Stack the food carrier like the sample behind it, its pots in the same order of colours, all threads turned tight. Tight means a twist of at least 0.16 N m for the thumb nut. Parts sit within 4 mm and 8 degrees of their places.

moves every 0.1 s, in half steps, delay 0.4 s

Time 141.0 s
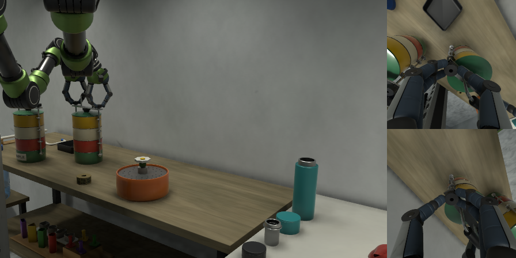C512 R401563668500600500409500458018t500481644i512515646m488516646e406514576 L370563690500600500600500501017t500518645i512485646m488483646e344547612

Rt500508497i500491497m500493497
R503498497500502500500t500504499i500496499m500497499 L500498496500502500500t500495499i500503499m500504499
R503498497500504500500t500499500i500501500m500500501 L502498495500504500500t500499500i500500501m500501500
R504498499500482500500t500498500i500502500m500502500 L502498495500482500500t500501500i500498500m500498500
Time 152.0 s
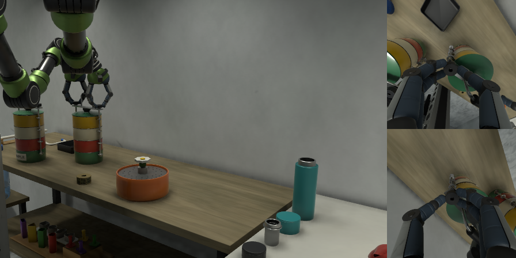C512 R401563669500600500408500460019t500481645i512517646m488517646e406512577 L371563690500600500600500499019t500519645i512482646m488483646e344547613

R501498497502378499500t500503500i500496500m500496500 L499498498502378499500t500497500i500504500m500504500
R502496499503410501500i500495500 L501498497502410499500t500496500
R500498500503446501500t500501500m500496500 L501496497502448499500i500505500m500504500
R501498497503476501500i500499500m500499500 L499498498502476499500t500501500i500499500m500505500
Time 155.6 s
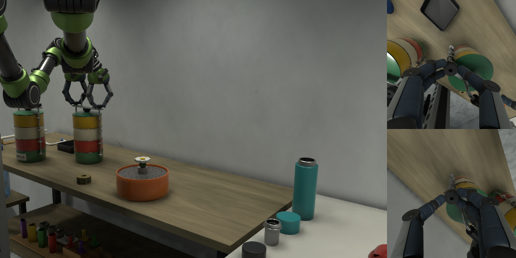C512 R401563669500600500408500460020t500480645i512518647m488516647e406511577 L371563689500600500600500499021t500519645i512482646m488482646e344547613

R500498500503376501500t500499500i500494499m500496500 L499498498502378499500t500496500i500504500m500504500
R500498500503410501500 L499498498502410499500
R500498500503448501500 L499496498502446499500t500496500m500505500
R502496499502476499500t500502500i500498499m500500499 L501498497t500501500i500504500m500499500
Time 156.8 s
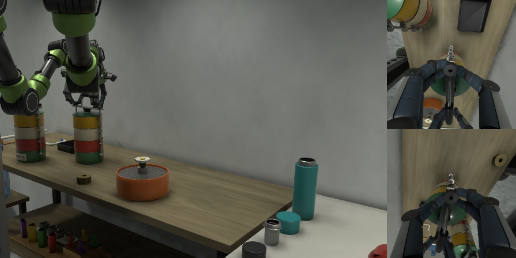C512 R401563669500600499469499405018t500480644i512517647m488513645e412526568 L371563690499600499567501574018t500517645i512484646m488481647e345552603

L499496498499552498500m500508498
R502496495t500506499i500493498 L499496496
R502496495
hold
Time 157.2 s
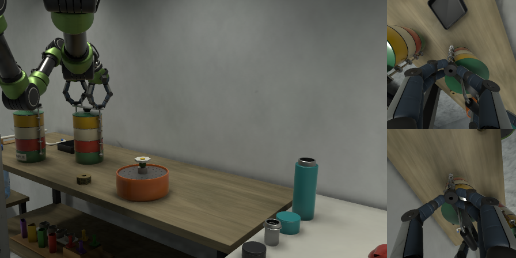C512 R401563669499600500414499449017t500480644i512517646m488513645e407517574 L371563689499600500599501512017t500518645i512485646m488482646e344548610

hold
R504498494500502500500t500502499i500496499m500498500 L500498496500502500500t500495498i500503499m500504499
R506498493500498500500t500499500i500499500m500499500 L500498494500498500500t500499500i500500501m500499500
R506498493500464500500t500498500i500501500m500501500 L500498494500464500500t500501500i500498500m500498500
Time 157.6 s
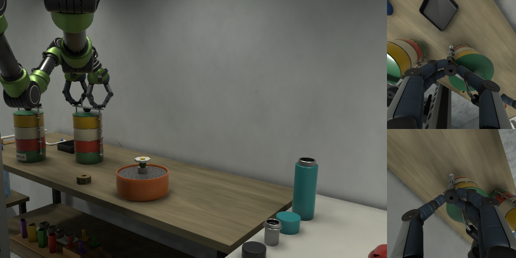C512 R401563669500600500408500462017t500481645i512517647m488513645e405511577 L371563689500600500600500497017t500518645i512485646m488482646e344547613

R504498494500422500500t500497500i500502500m500503500 L500498496501424502500t500502500i500497500m500497500
R502500495500388500500 L500498496501392502500t500502500
R502498495500372500500t500499500 L501498497501378502500
R501498497503368501500t500501500 L501498497502374499500
R502498499503374501500t500503501i500494500m500502501 L499498498502380499500i500503500m500504500
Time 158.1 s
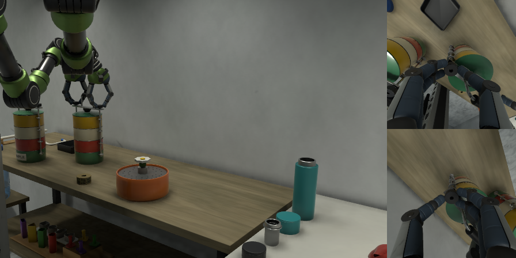C512 R401563669500600500412500453020t500479645i512519647m488514646e406512577 L371563689500600500600500506020t500520645i512484646m488481647e344547613

R500498500504408500500t500504501 L500498500502412499500i500504500m500505500
R500496500503446501500t500504501 L500496500502448499500m500505500
R499498498503476501500t500505500i500498499 L501498497502476499500i500499500m500505500
R499498498500494500500t500503498i500496498m500498499 L501498497502496499500t500497499i500502499m500503499
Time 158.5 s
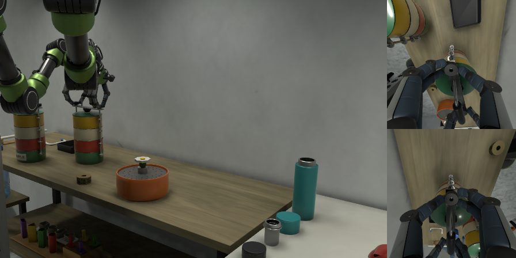C512 R402563668500600499463499407023t500478645i512519647m488517646e410524570 L371563689500600499573501568024t500521645i512482646m488479647e345551605

R501498497500534500500t500506497i500492497m500494498 L503498497500534500500t500493498i500505498m500506498
R501498497500574500500t500507497i500491497m500493498 L502498495501576502500t500489496i500508497m500508496
R501498497500606500500 L502498495500606500500t500491497
R501496497502618499500 L502498495500618500500t500491497i500508497m500507497
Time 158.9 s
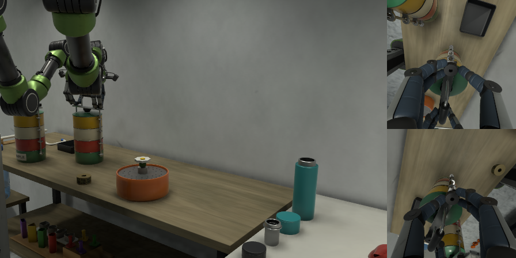C512 R401563669500600500494500400019t500481646i512517648m488518647e414528568 L371563689500600500548500588021t500521645i512484647m488483647e346552602

R501496497502622499500t500508497i500492497 L500496496499622498500t500493498i500506498m500505498
R501496497502618499500t500506498i500493498m500495499 L502496495499618498500t500495499i500505499m500504499
R503496497501588497500t500502499i500498499m500499499 L502496495501588497500t500498500i500502500m500501500
R503496497501546497500t500499500i500501500m500501500 L503496497501544497500t500501500i500499500m500499500
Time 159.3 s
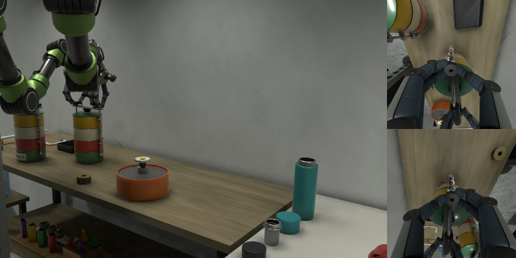C512 R402563668499600499456499410017t500482645i512515647m488517646e411525569 L371563689499600500579501561017t500519644i512485646m488484646e345551604

R500496496501482497500t500498500i500502500m500503500 L501498497500478500500t500502500i500498500m500498500
R499496496500428500500t500497500i500503500m500503500 L499498498500422500500
R499498496500390500500t500497500i500503500m500503500 L499498498500384500500t500502500
R501498497502382499500t500499500i500498499m500496500 L501496497502374499500t500501501
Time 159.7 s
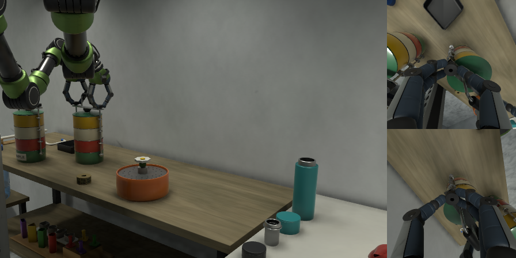C512 R402563669499600500413499451018t500481645i512516647m488517646e407516575 L371563689500600500600500505018t500519645i512484646m488483646e344548611

R501498497502410499500i500498499m500496500 L501496497502404499500t500497499i500503499m500503499
R501498497502446499500t500499500i500499499 L501496497502444499500t500492498i500506498m500507498
Rt500499500m500496500 L499498498500476500500t500490496i500508497m500509497
R501498497501496502500t500504499i500497499m500498499 L500498500500496500500t500492497m500507498
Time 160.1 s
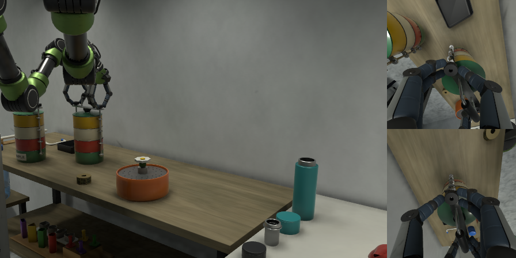C512 R401563669500600499438499422024t500478645i512519647m488520646e408520572 L371563689500600499589501545022t500521645i512482646m488481646e344550608

R501498497501536502500t500508497i500493498m500496498 L499498498501540502500t500496499i500505499m500505499
R503498497500580500500t500511496i500491497m500494497 L500498496501584502500
R500498496500614500500i500492498 L500498496502620499500t500496499i500506499
R501496497501622497500t500506499i500495499m500495499 L501498497501628497500i500505499m500504499
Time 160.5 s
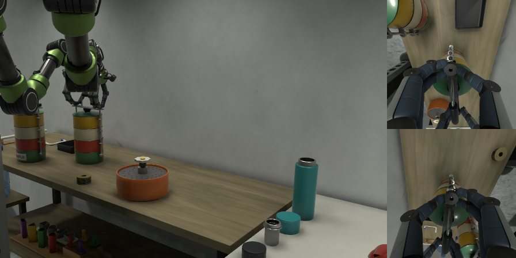C512 R401563669500600500465500406022t500477645i512518646m488516646e411526569 L371563689500600500569500572017t500518644i512484646m488484646e345552604

R503496497501592497500t500502500i500499500m500499500 L501498497501598497500t500498500i500501500m500501500
Rt500499500i500501500m500501500 L501498497499554498500t500501500i500499500m500499500
R502496495502494499500t500497500i500502500m500502500 L501498497500494500500t500502500i500497500m500497500
R502498495500450500500t500496500i500503500m500503500 L501498497500450500500t500503500i500496500m500496500
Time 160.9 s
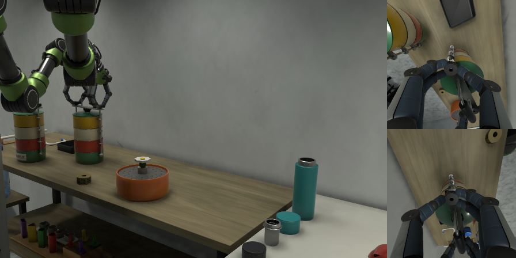C512 R402563668499600499429499429017t500481644i512515646m488515645e409521572 L371563689499600500594501534017t500518644i512484646m488484646e344550607

R500498496500422500500 L501498497500422500500m500496500
R501498497500418500500t500500499 L501498497500418500500m500497500
R501498497502438499500t500501500m500501500 L501496497500440500500i500497500m500497500
R501498497 Lt500501500m500497500
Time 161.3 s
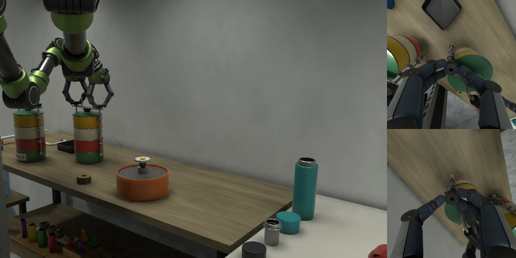C512 R402563669500600500414500449022t500479644i512518646m488517646e406514576 L371563689500600500600500509021t500520645i512482646m488483646e344547612

L499498498502488499500t500502500
Ri500502500m500502500 Li500498500
Rt500499500i500503500m500503500
Rt500498501m500503500 Lt500501501
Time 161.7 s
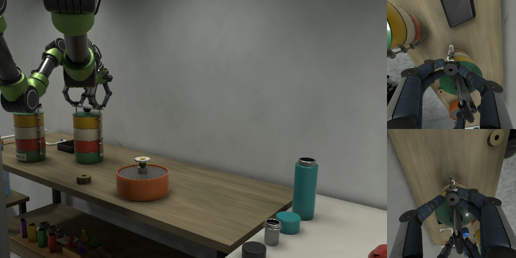C512 R402563669500600500442500419025t500478644i512520646m488519646e409522571 L371563689500600499588500547026t500522645i512479647m488479646e344550607

R499498496t500500501i500498500m500499500 Lt500499500i500502500
R497498499t500504499i500494499m500495499 L500498500t500493498i500507498m500505499
Rt500504500i500495500m500496500 Lt500495500i500505500m500504500
Rt500504500i500496500m500496500 Li500504501
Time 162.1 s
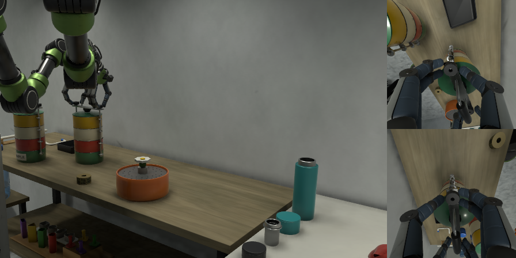C512 R402563669500600500444500417027t500478645i512522646m488521646e410523570 L371563689500600500587500550030t500524645i512477647m488477646e344550606

R499498498t500503501i500501501m500497501 Lt500503501i500503501m500503501
Rt500498500i500501500m500496500 Li500504500m500504500
Rt500505498i500495498m500497499 Li500506499m500499500
Rt500515494i500486495m500489496 Lt500493498i500505498m500504498
Rt500520491i500484494m500486494 Lt500482494i500512495m500512496
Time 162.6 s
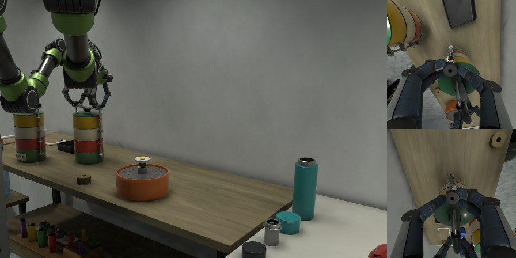C512 R401563669500600500444500417021t500480645i512519647m488518646e409523571 L371563690500600500587500550022t500520645i512481646m488480646e344550606

Rt500518492 Lt500473488i500519491m500519492
Ri500484495 Lt500481491i500516493m500515494
Rt500517493i500484494 Lt500484493i500514495m500515495
R500496496500508500500 L500496496500508500500t500483493i500514495m500517494
R500496496500522500500 L500496496500522500500t500480491i500516494m500519493
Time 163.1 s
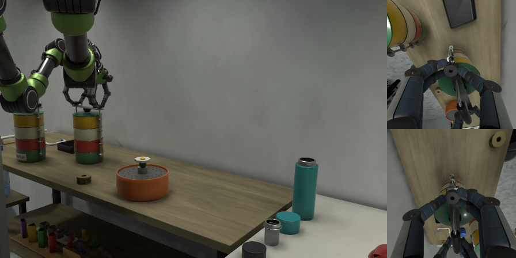C512 R401563669500600500444500417017t500483644i512518646m488516646e409523571 L371563690500600500587500550018t500519644i512485646m488483646e344550606

R500496496500536500500 L500496496500536500500t500478489i500518492m500521491
R500496496500546500500 L500496496500548500500t500476488i500519491m500521491
R500496496500552500500 L500496496500552500500i500518492
R500496496502552499500 L500496496500552500500
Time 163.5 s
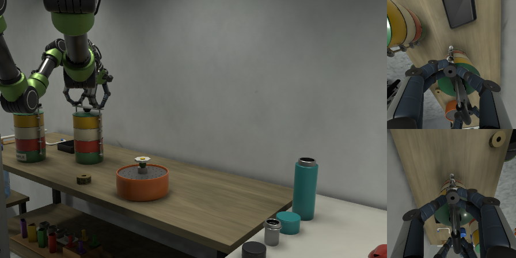C512 R401563669500600500443500418016t500483644i512518646m488515646e409523571 L371563690500600500587500549016t500517644i512486646m488483646e344550607

R500498496502548499500t500518493i500482494m500486495 L500496496500548500500
R500498496502542499500t500520491i500480492m500484494 L500496496500544500500
R500498496500532500500t500523489i500478491m500482492 L500496496501532497500
Rt500524488i500477490m500482492 L499496496499520498500
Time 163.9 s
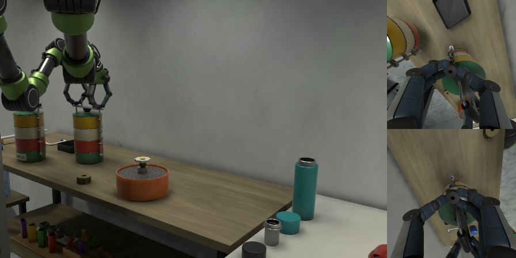C512 R401563669500600499426499433016t500483644i512518646m488515646e408519573 L371563690500600500596500528015t500517644i512487645m488483646e344549609

R501496497
L499496496500504500500
hold
L500496496
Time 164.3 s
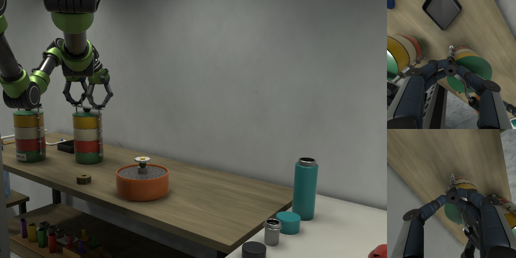C512 R401563669500600500412500453015t500484644i512518646m488515646e406514576 L371563690499600500600501504015t500517644i512486646m488485645e344547612

Rt500518492i500482493m500486494 Lt500482492i500515494m500514495
Rt500506498i500494498m500495498 Lt500494498i500505498m500505498
Rt500499500i500501500m500501500 Lt500501500i500499500m500499500
Rt500498500i500502500m500502500 Lt500502500i500498500m500498500
R501498497t500497500i500503500m500503500 Lt500503500i500497500m500497500
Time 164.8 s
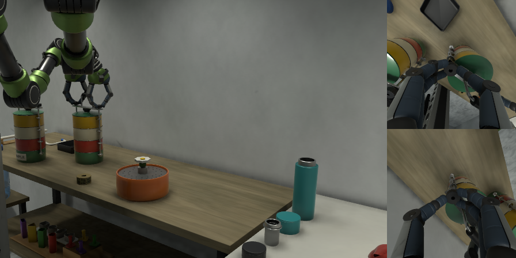C512 R401563669500600499410499456015t500484644i512518646m488515645e406512577 L371563690500600500600500500015t500517644i512486646m488485645e344547613

Rt500497500i500503500m500503500 Lt500503500i500497500m500496500
Li500497500
Rt500499500 Li500497500
R500498496500496500500 Li500495500m500497500
R500498494500472500500 Lt500501501
R499498492500444500500 Lt500502501m500498501
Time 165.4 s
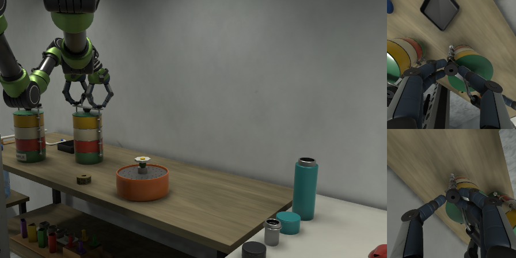C512 R401563669500600500410500456023t500480644i512522647m488518646e406512577 L371563690500600500600500500022t500521644i512483646m488482646e344547613

R499500492502422499500t500499500m500502500 Lm500498501
R500498494502416499500t500498501m500503501
R500498496502438499500t500497501
Ri500501500m500502500
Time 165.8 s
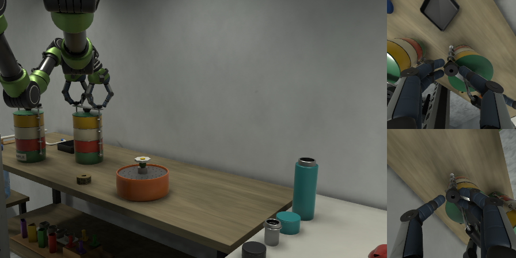C512 R401563669500600500412500453025t500479644i512523647m488520646e406513576 L371563690500600500600500500027t500523644i512478646m488478646e344547613

hold
Rt500499500m500501500
hold
hold
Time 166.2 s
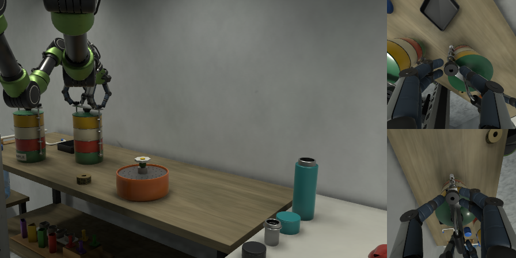C512 R401563668500600500439500420028t500478645i512523647m488522647e409522571 L371563690500600500600500500030t500524645i512477646m488477647e344547613

Rt500501500i500498500m500499500 Lt500499500i500501500m500502500
R500498496t500507498i500494498m500494498 Lt500493498i500505499m500506499
Rt500502500i500498500m500498500 Lt500498500i500502500m500502500
R499498496500498500500t500508498i500493498m500493498 L501500497t500492497i500507498m500507498
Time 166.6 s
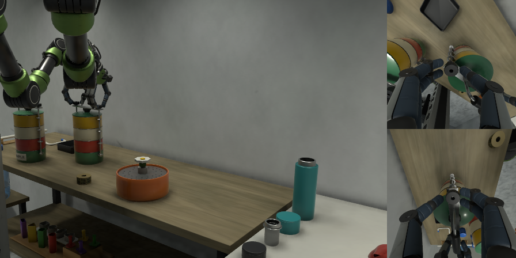C512 R401563669500600500443500418030t500476645i512524647m488523647e409523570 L371563690500600500600500500030t500524645i512477646m488477647e344547613

Rt500500501i500499500m500500501 Lt500500501i500501500m500501500
Rt500506499i500495499m500496499 Lt500495499i500504499m500505499
Rt500512495i500489496m500491497 Lt500486495i500510497m500511496
Rt500516492i500486495m500488495 Lt500476488i500518493m500519492
R500498496500508500500t500515493m500490496 Lt500477488m500519492
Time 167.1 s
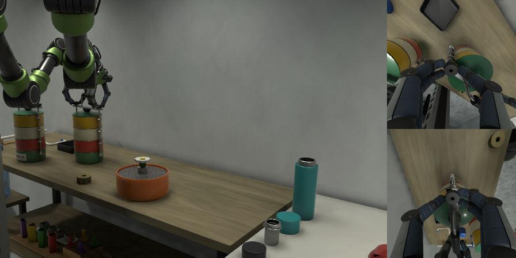C512 R401563668500600500444500417020t500481644i512520646m488518645e409523570 L371563690500600500600500500021t500519644i512481645m488481646e344547613

R500496496500522500500t500515494i500485496m500489497 Lt500479490i500515494m500519493
R500496496500538500500i500485495 Lt500479490i500515494
R500496496500548500500t500516494i500484495m500488496 Lt500478489i500516494m500521492
R500498496502552499500t500519491i500482493m500485494 Lt500480491i500514495m500518493
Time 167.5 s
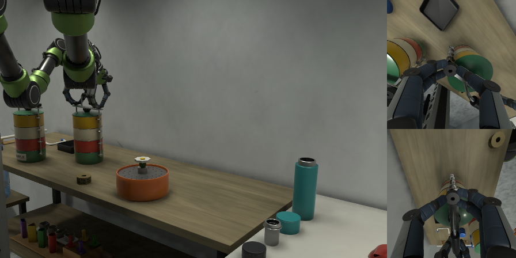C512 R401564668500600500444500417016t500484643i512518645m488516645e409523570 L371564690500600500600500500015t500516643i512485645m488483645e344547613

R500498496502552499500t500521490i500480492m500483493 Lt500482493i500512496m500516494
R500498496502548499500t500523489m500482493 L500496496t500480491i500514495m500518493
R501496497500542500500i500479492 Lt500477489i500516494m500520492
R501496497500532500500
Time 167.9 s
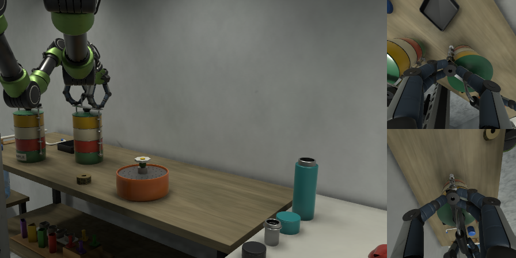C512 R401563668500600499428499430016t500484643i512518646m488516645e408521572 L371564690500600500600500500015t500516643i512485645m488483645e344547613

R501496497500520500500
Li500516493
hold
hold
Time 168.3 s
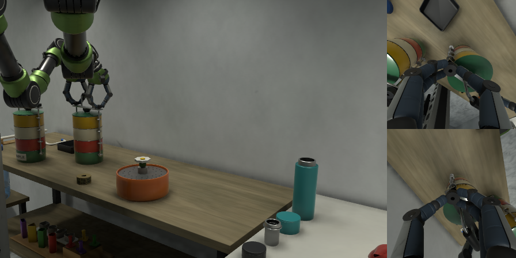C512 R401563668500600500413500451015t500484643i512518646m488515645e406516575 L371563690500600500600500500015t500516643i512486645m488484645e344547613

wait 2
Rt500512495i500489496m500491497 Lt500488495i500508497m500510496
Rt500499500i500499500m500499500 Lt500499500i500501500m500501500
Rt500498500i500501500m500501500 Lt500501500i500499500m500499500
Rt500498500i500503500m500503500 Lt500502500i500497500m500497500
Rt500497500i500503500m500504500 Lt500503500i500496500m500496500
Rt500494500i500505500m500507500 Lt500506500i500492500m500493500
Rt500493501i500505500m500507501 Lt500508501i500490501
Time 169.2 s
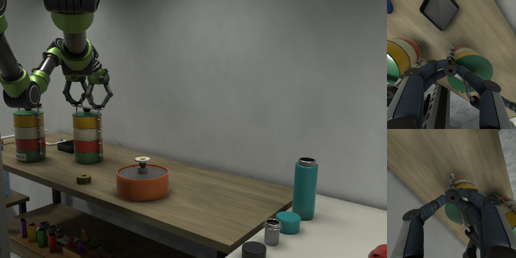C512 R401563668500600500410500456018t500483644i512519646m488516646e406513576 L371563690500600500600500500017t500518644i512485645m488483646e344547613

Lt500505501i500493501
Rt500497501i500502500 Lm500498501
Rt500498501m500502500
R500492496 L499490498500496500500
R500480496 L501474497500492500500m500499500
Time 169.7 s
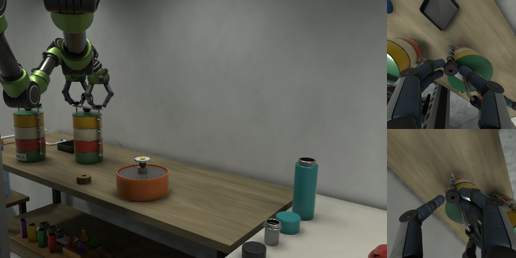C512 R401563668500600500410500456029t500477644i512524646m488522646e406513576 L371563689500600500600500500030t500524644i512478645m488477646e344547613

R504462488503498501500 L499448498500482500500
R508444476507498502500 L497418497502472499500
R513436461513500501500 L475402496508468499500t500509500i500491500m500491500
R518438446517500500500 L443402496518472497500t500517500i500483500m500483500
R522446434522500501500 L412416488528482496500t500525500i500476500m500476500
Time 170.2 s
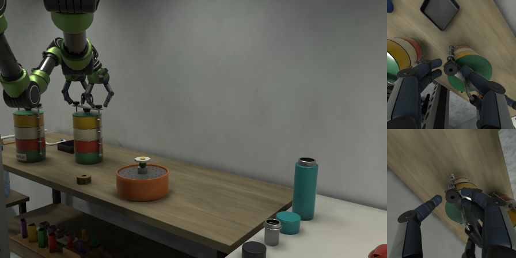C512 R401562668500600500410500456035t500473645i512526646m488525646e406513576 L371562690500600500600500501035t500527645i512474646m488474647e344546613

R524452423526500501500 L394434478536490493500t500520500i500479500m500480500
R527458413530500501500 L403446457542496493500t500513500
R531462405532500501500 L429450430544500492500i500494500
R535468399535500502500t500491500i500509500m500509500 L464454404545500494500
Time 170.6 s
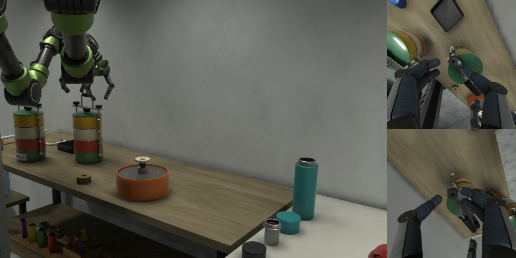C512 R403553664499600506410502456035t500473645i512526646m488526646e407521571 L368548690501600504599499517049t500534645i512468646m488467647e343545616

R537474394535500502500t500483500i500517500m500517500 L492456388543500495500
R536478397535500502500t500476500i500524500m500524500 L510464394537500495500
R533484406532500501500t500480500i500520500m500521500 L513472414526500497500
R526488422527500503500i500513500 L511482445516500498500
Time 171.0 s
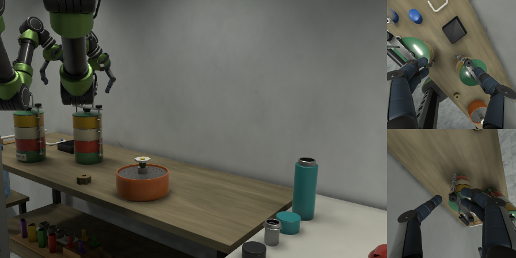C512 R407546652498597522410508456035t500473645i512526646m488526646e410536558 L352538685504596526598490520089t500553645i512448647m488448647e335550608

R519492442520500501500
R512494463513500501500m500502500
R508496480
R503498490
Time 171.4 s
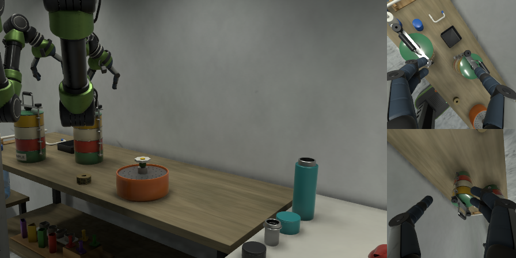C512 R413542635497591542410516459078t500452646i512547647m488547647e414550541 L352532669507588547597483517090t500554645i512447647m488448647e335557591

L500498496
hold
hold
hold
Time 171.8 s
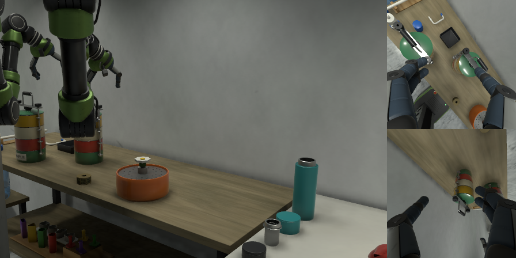C512 R415541628496586550410519460089t500446646i512553647m488553647e417554531 L353531666507586550597482517090t500554645i512447647m488448647e335558588

hold
L501500497
hold
hold
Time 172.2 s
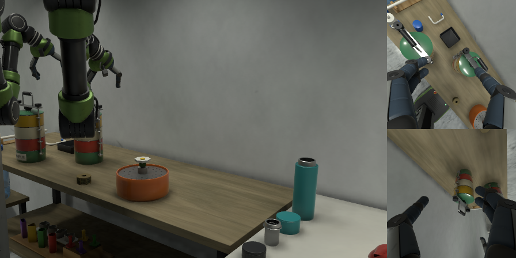C512 R416541628496586550410519461089t500446646i512553647m488553647e417554531 L353531666507587550597482517090t500554645i512447647m488448647e335558588

hold
hold
hold
hold
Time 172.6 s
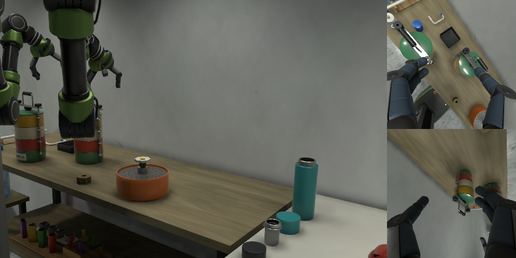C512 R416541628496586550410519461089t500446646i512553647m488553647e417554531 L353531666507587549597482517090t500554645i512447647m488448647e335558588

done
